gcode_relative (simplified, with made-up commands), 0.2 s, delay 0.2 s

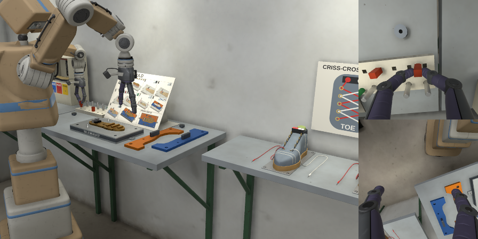R 328 -343 255, 0 0 -100, 0 100 0, 126, tips 0 -74 146, 0 74 147. L 371 608 69, 0 0 -100, -34 94 0, 9, tips 0 13 145, 0 -13 146. Base. Camera -139 -1639 593, 45 85 -28, 88 -47 0

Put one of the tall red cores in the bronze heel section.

T2 G91 G1 X-3.0 Y-34.7 Z3.7 A0.1 B-0.1 C-8.1 S0.0
